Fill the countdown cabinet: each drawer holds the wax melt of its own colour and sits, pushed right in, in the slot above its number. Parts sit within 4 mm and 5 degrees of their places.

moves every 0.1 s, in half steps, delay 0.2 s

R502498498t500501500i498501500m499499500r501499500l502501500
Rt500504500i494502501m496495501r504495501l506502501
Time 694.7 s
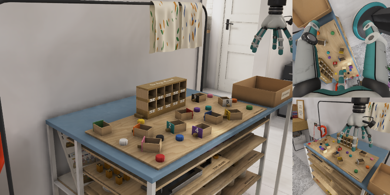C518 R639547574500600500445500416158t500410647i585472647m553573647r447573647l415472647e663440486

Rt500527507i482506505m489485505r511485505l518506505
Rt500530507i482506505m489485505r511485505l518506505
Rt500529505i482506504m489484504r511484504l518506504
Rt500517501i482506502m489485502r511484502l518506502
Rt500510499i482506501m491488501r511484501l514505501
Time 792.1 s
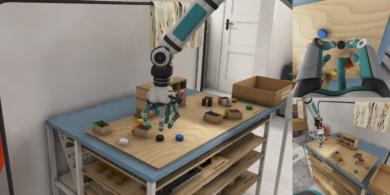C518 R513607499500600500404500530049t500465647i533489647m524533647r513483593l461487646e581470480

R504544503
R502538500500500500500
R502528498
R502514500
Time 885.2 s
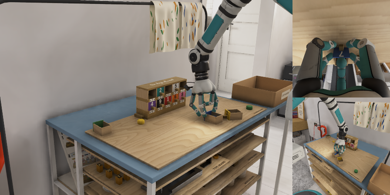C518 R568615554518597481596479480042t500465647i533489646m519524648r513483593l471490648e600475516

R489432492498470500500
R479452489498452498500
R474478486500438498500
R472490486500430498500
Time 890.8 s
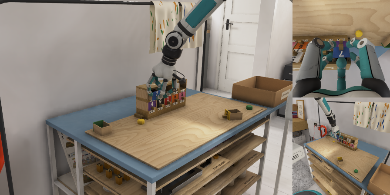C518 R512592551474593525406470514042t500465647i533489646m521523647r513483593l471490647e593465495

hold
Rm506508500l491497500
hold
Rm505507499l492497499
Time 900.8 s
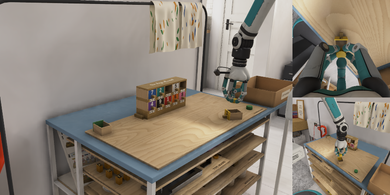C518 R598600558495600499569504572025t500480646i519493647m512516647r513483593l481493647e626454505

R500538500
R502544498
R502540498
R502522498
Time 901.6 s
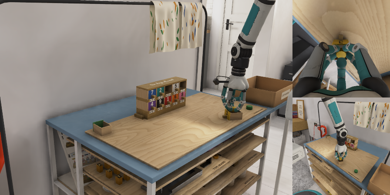C518 R598610558495600499569504572025t500480646i519493647m512516647r513483593l481493647e622460512

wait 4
Rt500488498i507498499m505506499l493498499
Rt500490497
Rt500489497i507498499m504506499l493498499
Rt500491501i510497500m505507499l492497499
Rt500495503i508498501m506509500l490497500
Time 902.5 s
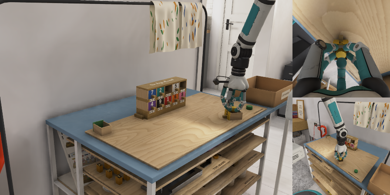C518 R598610558495600499569504572034t500471644i524492646m515520646r513483593l476492646e622460512

Rm507510501l489497501
Rt500501502m505508501l491497501
hold
hold
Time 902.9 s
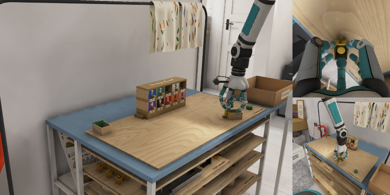C518 R598610558495600499569504572045t500464646i532490646m521528646r513483593l467489646e622460512

Rl499500500
hold
hold
R485496494501500490500
R469496492503500480500
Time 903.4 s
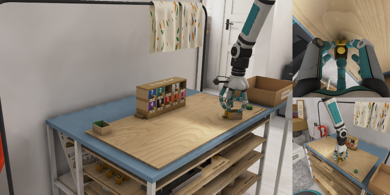C518 R598610558495600499569504572048t500465647i532490647m524533646r513483593l461487647e622460512

R463506491504500470500
R467518493507500467500
R478524497508500471500
R490524499505500476500
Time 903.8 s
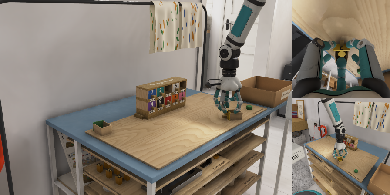C518 R591612556515599502568488572048t500465647i532490647m524533646r513483593l461487647e612463511

R500514498
R502504498501500496500
hold
hold
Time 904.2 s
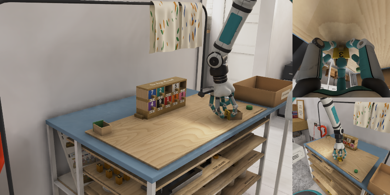C518 R590616556525597504566479572048t500465647i532490647m524533646r513483593l461487647e606467513

Rm495492501l509503501
hold
Rm494491500l510503500
Rm496495499
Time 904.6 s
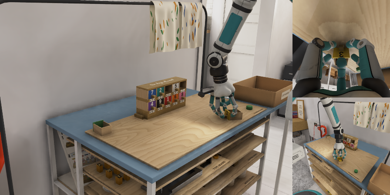C518 R591616556526597504566479572046t500465647i532490647m522530647r513483593l465489647e606467513

Rm496495498l506502498
Rm494493497l509504497
Rm492491496l512505496
Rm490490495l514506494
Rm488490495l515508494
Rm487490494l515509493
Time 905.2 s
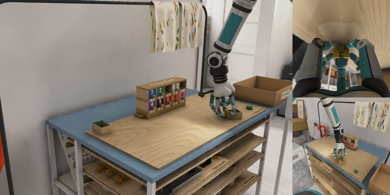C518 R591616556526597504566479572042t500465647i532490647m519525647r513483593l471489647e606467513

hold
hold
R500476498
R500452500500498500500
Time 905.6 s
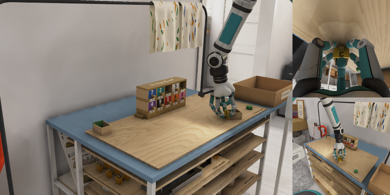C518 R590615556526597504566479572042t500465647i532490647m519525647r513483593l472489647e606467513

R496436503500486500500
R491434507500468500500
R484450514500448500500
R479474519500434498500
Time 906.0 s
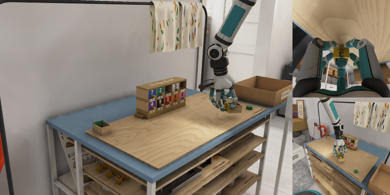C518 R589603557525597508557479579042t500465647i532490647m519525647r513483593l472489647e611460506

R477486519500428498500
R477488519502428498500
R479486519502428498500
R479486521502428500500
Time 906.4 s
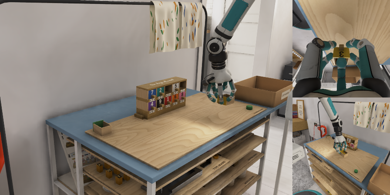C518 R585600561520596518516479596042t500465647i532490647m519525647r513483593l472489647e612458503

R477486521502428500500
R479488519502428500500
R479488519502430500500
R481486520502434500500
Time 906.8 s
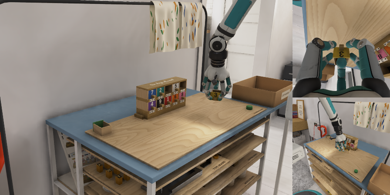C518 R578597566506596528458477588042t500465647i532490647m519525647r513483593l472489647e614456501

R483488518502440500500
R486490516502444500500
R486490516500446500500
R484490516500448500500
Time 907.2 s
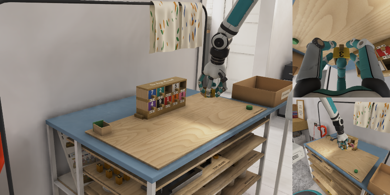C518 R574595571492596529423476559042t500465647i532490647m519525647r513483593l472489647e616455501

R486490514502450500500
R486490516502450502500
R479490523500450502500
R470490530502448500500
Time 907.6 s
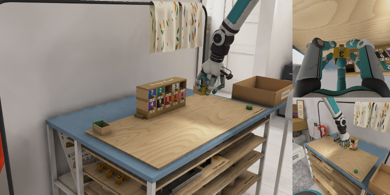C518 R570593573483595525408476531042t500465647i532490647m519525647r513483593l472489647e618456503

R467492532502460500500
R470494530500480502500
R481496522500492502500
hold
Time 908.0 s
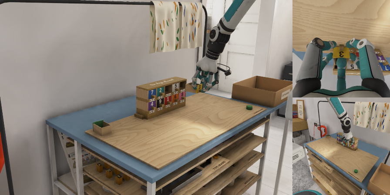C518 R562591581476595518403475500042t500465647i532490647m519525647r513483593l472489647e616459508

hold
hold
hold
R493498505500500498500
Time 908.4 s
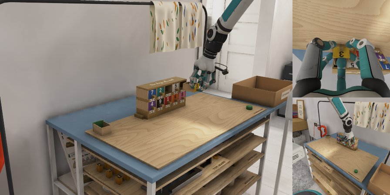C518 R562591582475595518403475498042t500465647i532490647m519525647r513483593l472489647e616460509

R488498511
R488498511
R493496509
R499496508
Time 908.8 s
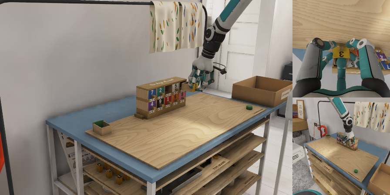C518 R560591583476595518403476498042t500465647i532490647m519525647r513483593l472489647e615461510

R503498506
R501498506500502500500
R496498503500506500500
R488500502502510500500
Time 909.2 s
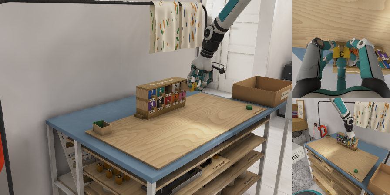C518 R559591585476595518403476499042t500465647i532490647m519525647r513483593l472490647e614462511

R484500502502514500500
R481500504502514502500
R483500508504512503500
R482500514503508504500
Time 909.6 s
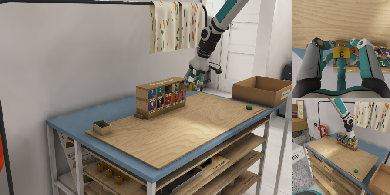C518 R556591586478595521403476506042t500465647i532490647m519525647r513483593l471490647e613463511

R482500516503504504500
R486500514505502505500
R488500511505500505500
R493498505
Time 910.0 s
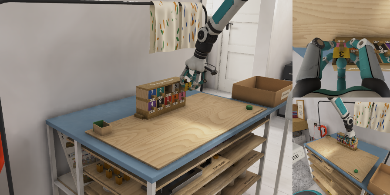C518 R552592589476594525404473511042t500465647i532490647m519525647r513483593l471490647e610465512

hold
hold
hold
Rm506508500l490497500
Rm505507499l492497499
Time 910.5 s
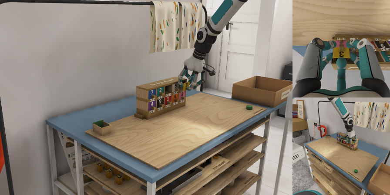C518 R550592590475593526405471510042t500465647i532490647m519525647r513483593l471490647e610465512

Rl492497499
Rm504506500l493498500
Rm502503500l496500500
Rm500501500l498500500
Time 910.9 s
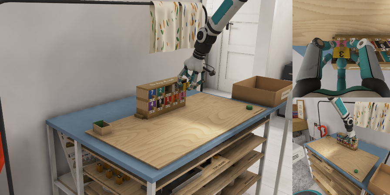C518 R550592590475593526405471510047t500465647i532490647m523531647r513483593l465487646e610465512

hold
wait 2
R512502489496506497500
R521504481493514495500
R533506476487524494500
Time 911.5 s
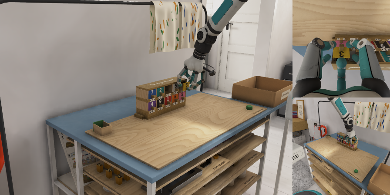C518 R551592590475593526405472511049t500465647i532490647m524533647r513483593l461487646e610465512

R544508476481530491500
R548512486479532491500
R544514502481530493500
R537514507484524496500
